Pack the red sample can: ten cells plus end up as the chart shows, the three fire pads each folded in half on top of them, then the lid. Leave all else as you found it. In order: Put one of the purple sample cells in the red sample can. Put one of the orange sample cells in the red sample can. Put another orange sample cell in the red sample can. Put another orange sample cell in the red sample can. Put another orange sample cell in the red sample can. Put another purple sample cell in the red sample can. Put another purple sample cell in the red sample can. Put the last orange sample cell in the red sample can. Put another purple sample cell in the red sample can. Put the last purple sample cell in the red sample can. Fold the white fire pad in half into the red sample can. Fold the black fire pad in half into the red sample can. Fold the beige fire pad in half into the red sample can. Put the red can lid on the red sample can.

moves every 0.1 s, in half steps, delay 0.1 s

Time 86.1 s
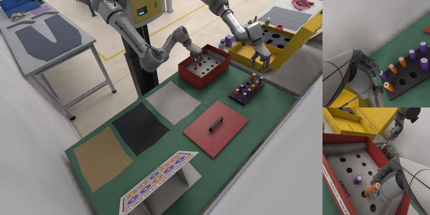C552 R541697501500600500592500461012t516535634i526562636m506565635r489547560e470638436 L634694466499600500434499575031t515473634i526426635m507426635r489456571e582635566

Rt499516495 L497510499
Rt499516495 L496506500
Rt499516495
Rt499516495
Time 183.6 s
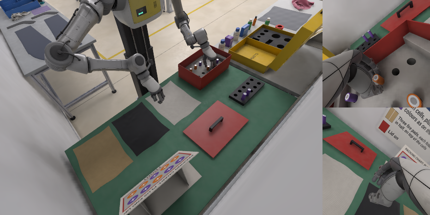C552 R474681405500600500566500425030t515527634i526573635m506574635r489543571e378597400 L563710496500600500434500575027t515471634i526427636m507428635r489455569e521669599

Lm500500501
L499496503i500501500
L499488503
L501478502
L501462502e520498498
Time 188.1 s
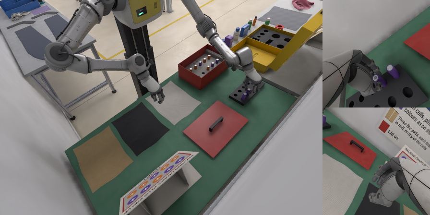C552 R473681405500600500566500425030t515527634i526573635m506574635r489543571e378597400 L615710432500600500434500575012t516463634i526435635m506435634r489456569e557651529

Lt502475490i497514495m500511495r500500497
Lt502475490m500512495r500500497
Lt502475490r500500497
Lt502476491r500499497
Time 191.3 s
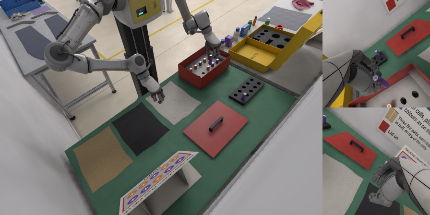C552 R473681405500600500566500425030t515527634i526573635m506574635r489543571e378597400 L559676482501600500434501575012t516464634i526435635m506436635r489453560e537670575

L465568531t499482494i497511496e459504558
L482570517t498482494e471500546
L495562507t498482494e480498530
L499548503t498482494e488500519
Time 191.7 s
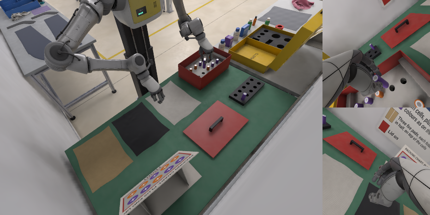C552 R473681405500600500566500425030t515527634i526573635m506574635r489543571e378597400 L553689487500600500434500575012t516464634i525435635m506436635r489453560e528671587

L499536503t498481493
L499526503t498481493
L499516503t498481493
Lt498481493i498512495
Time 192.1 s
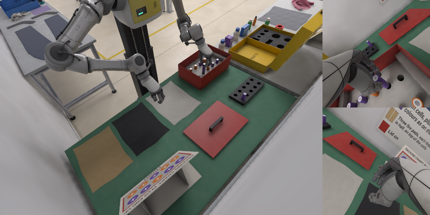C552 R474681405500600500566500425030t515527634i526573635m506574635r489543571e378597400 L553697487500600501434499575012t516464634i525435635m506436635r489453560e525671590

Lt498481493
Lt498481493
Lt498480493i498513496
L499500503t498478492i498514495m500508496
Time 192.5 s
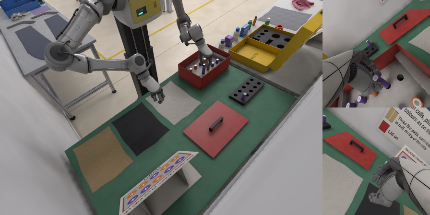C552 R473681405500600500566500425030t515527634i526573635m506574635r489543571e378597400 L553698487500600500434500575012t516464634i525435635m506436635r489453560e525671590

L499504503498500501500t498478492
L499506503t497479492
L499508503498500501500t497479492i497513495m500508497
L499508503t497480492m500507497
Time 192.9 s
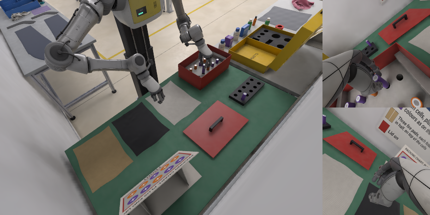C552 R473681405500600500566500425030t515527634i526573635m506574635r489543571e378597400 L553699487499600500434500575012t516464634i526435635m506436635r489453560e524671591

L501506502t497480492
L501506502t497480493
L499508503t497478492i498514495m500508497
L499510503t497477492
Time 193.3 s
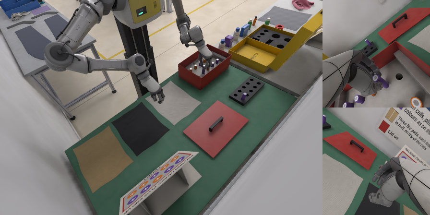C552 R473681405500600500566500425030t515527634i526573635m506574635r489543571e378597400 L553701487499600499434500575012t516464634i525435635m506436635r489453560e524671592

L499514503t497477492
L499518503t497478492
L499522503t497479492
L499522503t496480493i497513495
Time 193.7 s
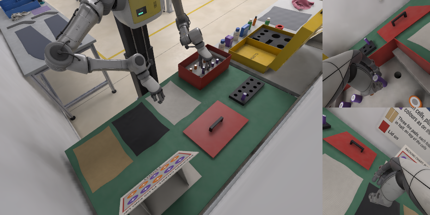C552 R473681405500600500566500425030t515527634i526573635m506574635r489543571e378597400 L553705487499600499434500575012t516463634i526435635m507436635r489453560e522671592

L499522503t496481493m500507497
L499518503t496481493
L499514503t496481493
L501506502t496481493
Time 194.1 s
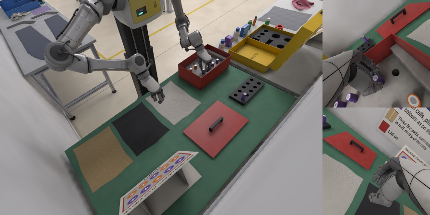C552 R473681405500600500566500425030t515527634i526573635m506574635r489543571e378597400 L553709487499600499434500575012t516464634i526435635m507436635r489453560e521671593

L501502502t496481493
Lt496481493
L499498503t496480493
Lt496480493
Lt497490497i499507498m500504499
Lt500501500i500501500m500501500
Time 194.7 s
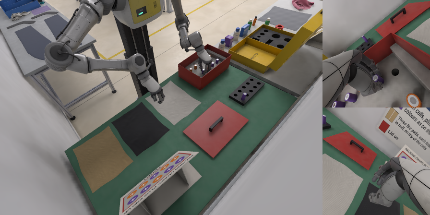C552 R473681405500600500566500425030t515527634i526573635m506574635r489543571e378597400 L553710487499600499434500575012t516464634i526435635m507436635r489453560e521671593

Li500499500m500499500
hold
Lt500500499i500499500m500499500
Lt500501500i500499500m500499500
Lt499504500i500495500m500494500
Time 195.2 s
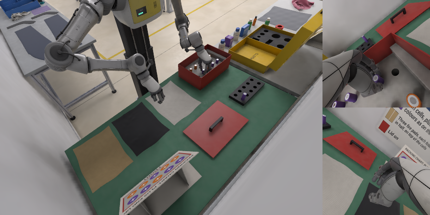C552 R473681405500600500566500425030t515527634i526573635m506574635r489543571e378597400 L553710487499600499434500575016t516466634i526433636m507434635r489453560e521671593

Lt499505500i499494499m500493499r500502505
Lt499504500i500496500m500495500
Lr500501506
Lr500501506
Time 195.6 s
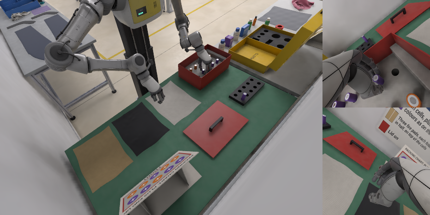C552 R473681405500600500566500425030t515527634i526573635m506574635r489543571e378597400 L553710487499600499434500575027t515471634i526427635m507427635r489455565e521671593

Lr500501505
Lr500502504
Lr500501502
hold
L499494503
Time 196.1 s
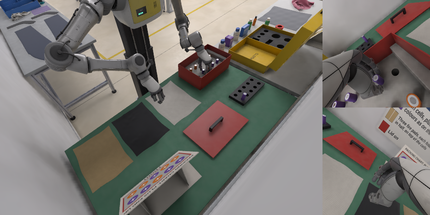C552 R473681405500600500566500425030t515527634i526573635m506574635r489543571e378597400 L553710487499600499434500575027t515471634i526428636m507427635r489457571e521671593

L499484503
L501470502
L501454502
L500438500e523498487
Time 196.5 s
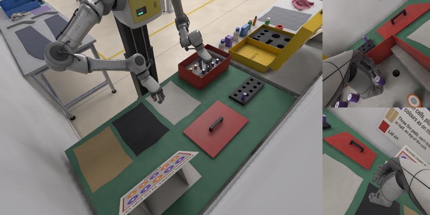C552 R473681405500600500566500425030t515527634i526573635m506574635r489543571e378597400 L553705487499600499434500575027t515471634i526428636m507427635r489457571e522671592

L503422498e530498476
L516420484e540500457
L534430462
L550452442
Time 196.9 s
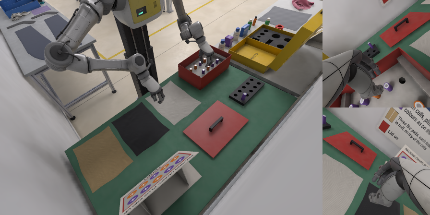C552 R473681405500600500566500425030t515527634i526573635m506574635r489543571e378597400 L554692486499600499434500575027t515471634i526428636m507427635r489457571e527671588

L560476431
L563492429
L563496429
L565496428499500498500
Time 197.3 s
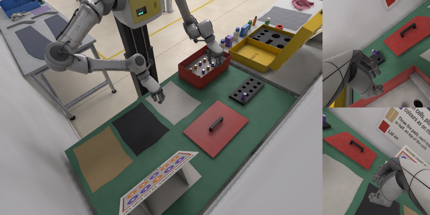C552 R474681404500600500566500425030t515527634i526573635m506574635r489543571e378597400 L566685471499600500434499576027t515471634i526428636m507427635r489457571e538669571

L565498428e547476432
L565498428e545472433
L565500428e539470432
L564498427
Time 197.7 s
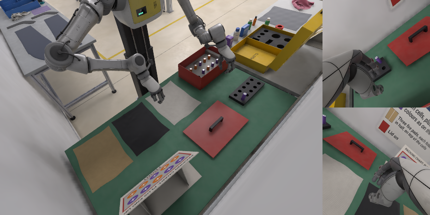C552 R473681405500600500566500425030t515527634i526573635m506574635r489543571e378597400 L580685455499600500434499576027t515471634i526428636m507427635r489457571e548664556

L564498427
L563500429498500497500
L565502428
L561516433
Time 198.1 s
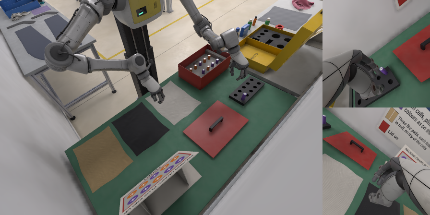C552 R473681405500600500566500425030t515527634i526573635m506574635r489543571e378597400 L595686437499600501435499576027t515471634i526428636m507427635r489457571e556655537

L555536439
L540558457
L524570477
L510568494
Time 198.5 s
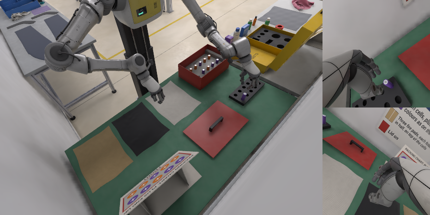C552 R474681405500600500566500425030t515527634i526573635m506574635r489543571e378597400 L605693426499600501435499576027t515471634i526428636m507427635r489457571e557649527

L504554502
L500544504
L498536505
L500528504
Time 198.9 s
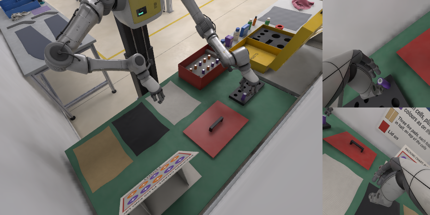C552 R473681405500600500566500425030t515527634i526573635m506574635r489543571e378597400 L607705424500600500435500576027t515471634i526428636m507427635r489457571e555650525

L500522504
L499512503
L499506503
hold
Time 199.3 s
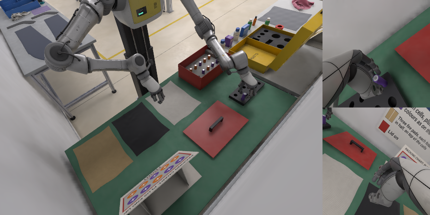C552 R473681405500600500566500425030t515527634i526573635m506574635r489543571e378597400 L607710424500600500435500576027t515471634i526428636m507427635r489457571e553650524

hold
hold
Lt500497500i500504500m500503500
Lt501494500i500506500m500505500
Lt501491501m500505500
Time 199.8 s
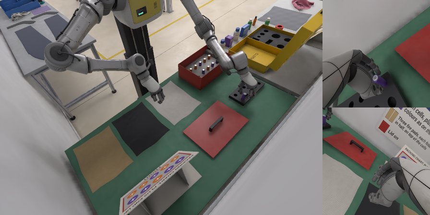C552 R473681405500600500566500425030t515527634i526573635m506574635r489543571e378597400 L607710424500600500435500576024t515470634i526430636m507429635r489457571e553650524

Lt501497500i500506500m500505500
Lt501497500m500505500
Lt500494498i499504499m500503499
L500498504t502480493i498508496m500507496r500500497
